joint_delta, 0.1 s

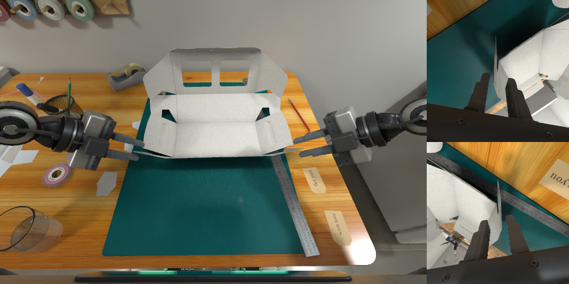R joints 76 83 -99 121 -70 39 69, 366 -222 838, 21 64 -74, -69 -44 -58, 26. L joints 49 81 -70 128 -87 40 87, 356 190 842, 24 -62 -75, 70 -43 57, 26. Torso joints 352. Base. Head 0 54. Camera 112 0 1215, 58 0 -81, 0 -100 0

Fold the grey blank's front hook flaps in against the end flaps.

R514519491583256476737474 L507504495572283521713474 B500500500
